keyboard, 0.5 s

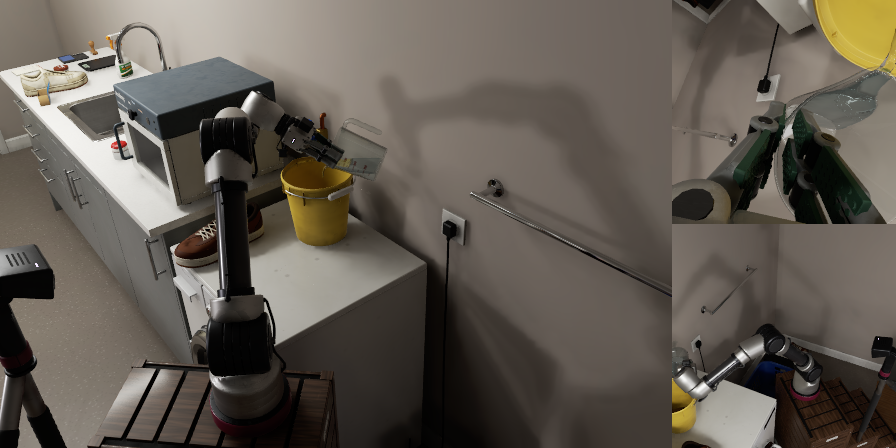R -46 767 1525, 82 54 -20, 25 -3 97, 10. Camera 1089, -3 54 84, 100 5 0

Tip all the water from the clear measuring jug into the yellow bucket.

> a13 r1 w12 k3 l8 x10
